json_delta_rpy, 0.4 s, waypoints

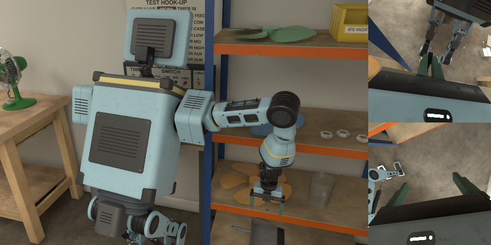R 104 -545 713, 0 -1 -100, 0 -100 1, 110. L 295 -75 859, -74 -9 -67, -13 99 0, 11. Base. Camera -914 -599 1611, 83 35 -44, 37 -93 -3

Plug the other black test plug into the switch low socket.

{"right": {"position": {"x": 0.2, "y": -0.5, "z": 0.6}, "rotation": {"roll": -0.2, "pitch": -0.2, "yaw": -0.4}}, "left": {"position": {"x": 8.7, "y": 0.5, "z": 3.9}, "rotation": {"roll": 2.4, "pitch": -15.7, "yaw": -0.4}, "grip": 0.00}, "base": {"forward": -0.3, "left": 0.6, "turn_left": 0.0}}
